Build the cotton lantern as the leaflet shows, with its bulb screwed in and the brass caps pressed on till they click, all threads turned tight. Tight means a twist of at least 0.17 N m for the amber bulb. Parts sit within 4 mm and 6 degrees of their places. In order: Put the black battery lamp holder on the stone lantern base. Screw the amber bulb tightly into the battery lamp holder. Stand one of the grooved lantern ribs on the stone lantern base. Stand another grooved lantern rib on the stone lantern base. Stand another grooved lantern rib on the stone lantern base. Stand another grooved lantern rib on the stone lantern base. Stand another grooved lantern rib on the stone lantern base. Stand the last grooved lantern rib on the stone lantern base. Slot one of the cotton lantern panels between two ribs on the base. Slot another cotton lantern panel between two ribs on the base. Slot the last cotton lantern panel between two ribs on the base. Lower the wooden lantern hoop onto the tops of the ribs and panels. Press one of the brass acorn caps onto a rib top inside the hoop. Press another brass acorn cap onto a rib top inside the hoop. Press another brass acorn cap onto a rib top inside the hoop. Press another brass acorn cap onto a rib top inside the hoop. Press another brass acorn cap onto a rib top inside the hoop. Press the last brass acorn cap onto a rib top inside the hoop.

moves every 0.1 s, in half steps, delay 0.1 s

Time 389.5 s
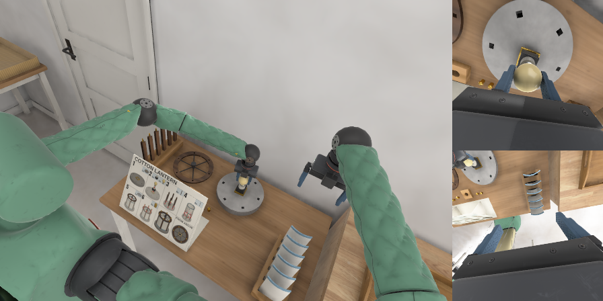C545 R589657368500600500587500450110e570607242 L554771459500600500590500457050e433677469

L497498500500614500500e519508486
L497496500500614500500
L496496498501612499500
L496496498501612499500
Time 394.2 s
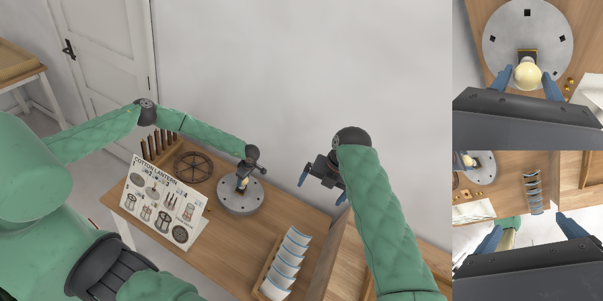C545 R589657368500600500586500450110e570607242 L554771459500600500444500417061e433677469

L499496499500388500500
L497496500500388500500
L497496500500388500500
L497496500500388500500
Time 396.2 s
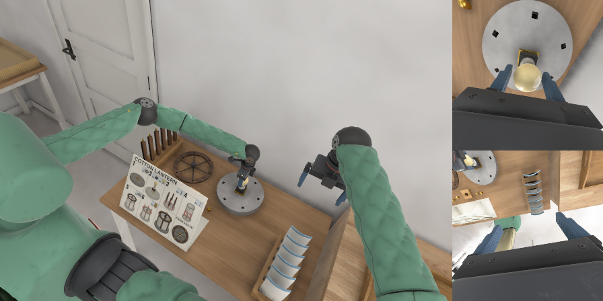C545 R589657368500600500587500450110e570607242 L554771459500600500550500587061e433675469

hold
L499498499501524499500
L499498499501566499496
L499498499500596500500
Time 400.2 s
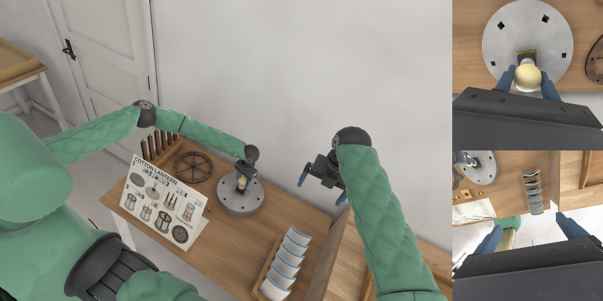C545 R589657368500600500587500450110e570607242 L554772458500600499430501572050e432679469

hold
L497496500500498500518
hold
hold
hold
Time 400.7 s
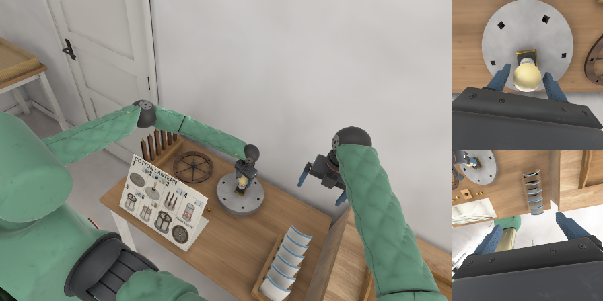C545 R589657368500600500587500450110e570607242 L554771458500600499430501571068e432679469

L497492500
L497464500
L496434498
L490424501
L476434503500498500472
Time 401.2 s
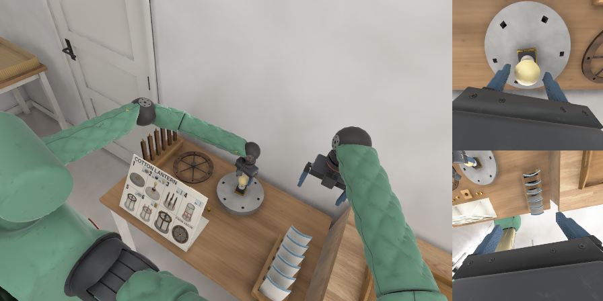C545 R590657368500600500587500450110e570607242 L554765459500600499430501571068e431675470

L448446511500496500500
L418454519500496500500
L396460528500494500500
L389464529500494500500
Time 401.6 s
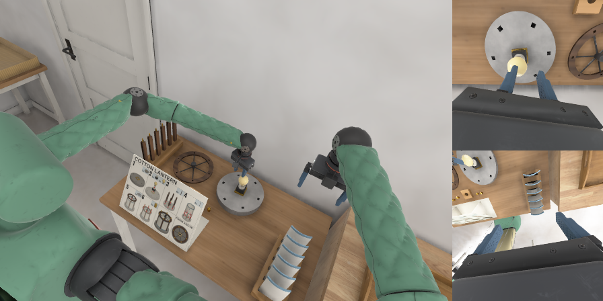C545 R589657368500600500587500450110e570607242 L545754461501600500428501570040e421668477

L388468527499494501500
L387470526499494501500e410478537
L388472525499494501500
L389474526500494500500
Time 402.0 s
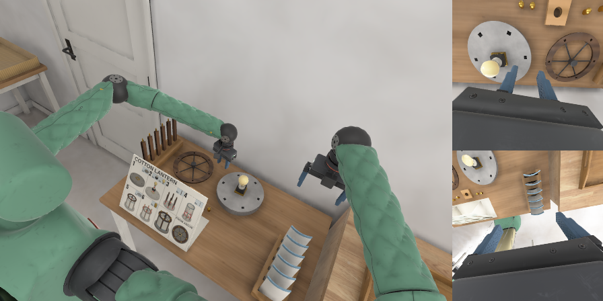C545 R589657368500600500587500450110e570607242 L523748467501600500425501567040e400662487

L386474529500494500500
L385478527499494501500
L385478527499494501500
L388476527499494501500e406486512
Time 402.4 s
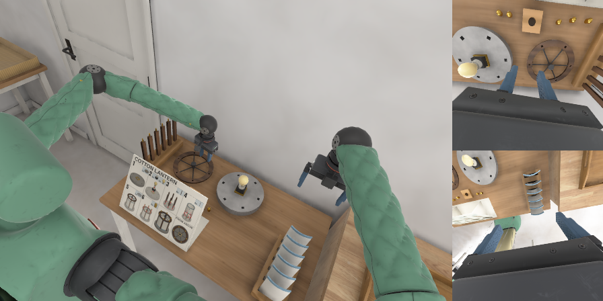C545 R589657368500600500587500450110e570608242 L500743472501600500423501563040e377658493

L386476529500494500500e405482507
L388476527501494501500
L388480525500494503500
L388478527499494501500
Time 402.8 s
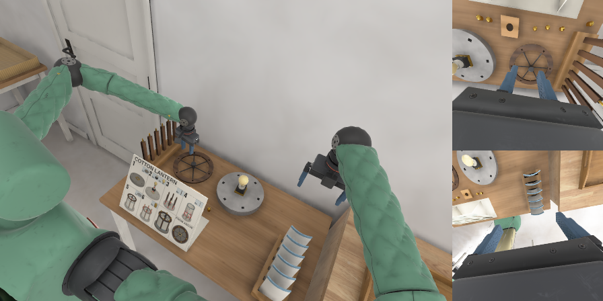C545 R589657368500600500587500450110e571607242 L474738478501600500420501560040e348653494

L389480526500494500500
L386480529500494500500e393492485
L385480527500494500500e399490480
L388482527499494501500
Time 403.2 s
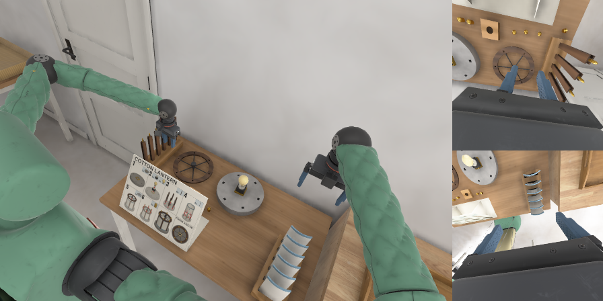C545 R589657368500600500587500450110e571608242 L452734484501600500417501556040e324651491

L391486525499494501500
L391490528500494500500
L404500524500496500500e421506471
L421508519500496500500
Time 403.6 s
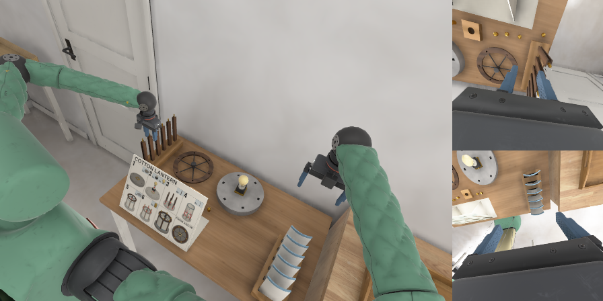C545 R589657368500600500587500450110e571608242 L432732489501600499415501553040e307652486

L453520510
L480530502
L494522500
hold
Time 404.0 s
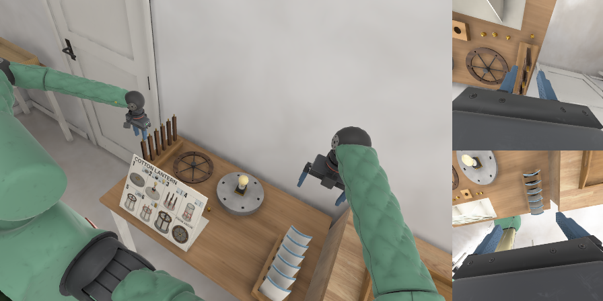C545 R589657368500600500586500450110e571607242 L422737491501600499414501551040e298654482

hold
hold
hold
hold
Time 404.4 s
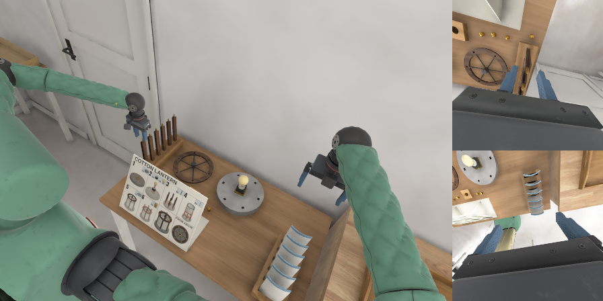C545 R589657368500600500587500450110e571607242 L421737491501600499414501551040e297654482

L500498500
L501500499
hold
hold
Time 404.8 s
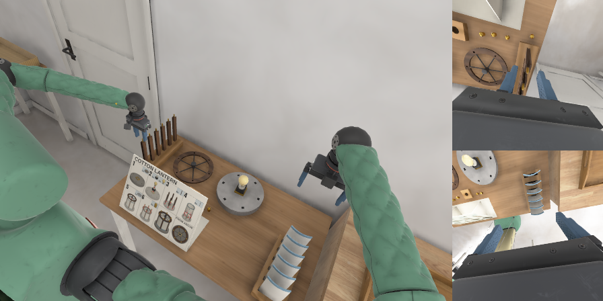C545 R589657368500600500587500450110e571607242 L422737491501600499414501551040e298654482

hold
L498524504501500501500
L501552510
L502570509e528524513
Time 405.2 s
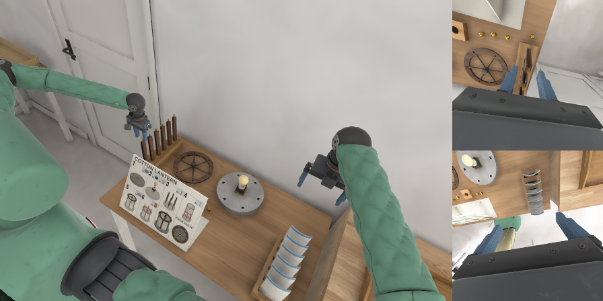C545 R589657368500600500587500450110e571607242 L422739492501600500414501551040e299655482

L500568506
L497554500
L496538498
L496520498
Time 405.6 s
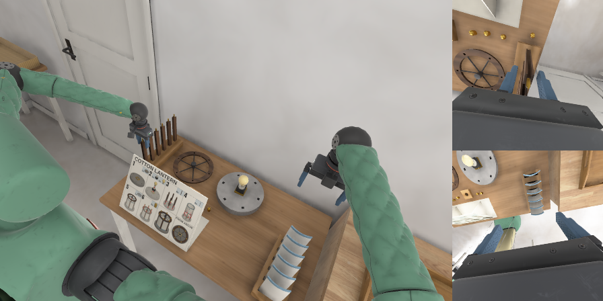C545 R590657368500600500586500450110e571608242 L423753493500600500414500551040e302660484

hold
hold
L499496499500500500460
hold
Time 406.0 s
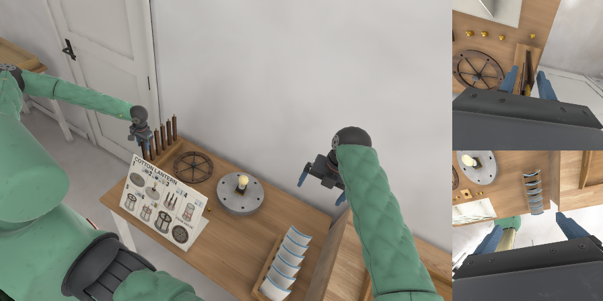C545 R589657368500600500587500450110e571608242 L422756493500600500414500551040e302661484

L497498500
hold
hold
hold
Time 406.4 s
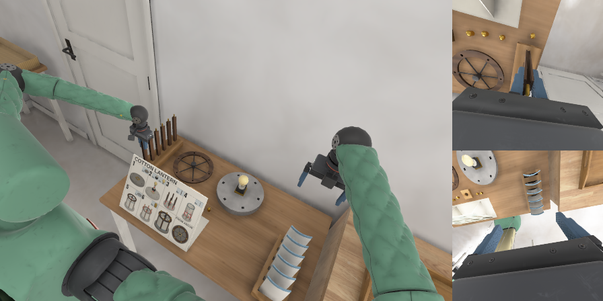C545 R589657368500600500587500450110e571608242 L422756493500600500414500551015e302661484

hold
hold
L497474500
L499450499
L500436497500498500500
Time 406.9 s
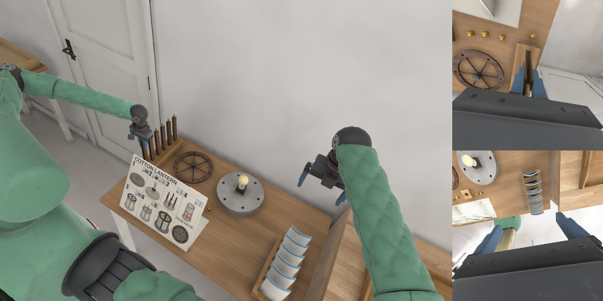C545 R589657368500600500587500450110e571608242 L422753493500600500414500551015e302661484

L505442493501496501500e512474505
L531450483500488500500
L561462472500480500500
L583478461500474500500
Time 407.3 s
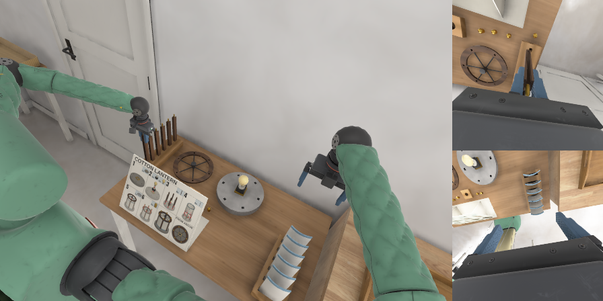C545 R589657367500600500586500450110e571607242 L427742491500600500411500546015e303655484

L597482456500472500500e607494533
L599486452500472500500e613494531
L599488452500472500500e615498526
L599488452500470497500e613500522
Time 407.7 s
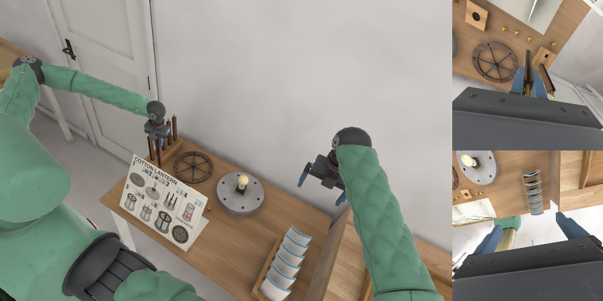C545 R590657368500600500587500450110e571608242 L450739481499600500403499525015e327654492

L596494452500470497500e617504517
L595494453500470497500e613504512
L599496452500470500500
L600494453500472500500
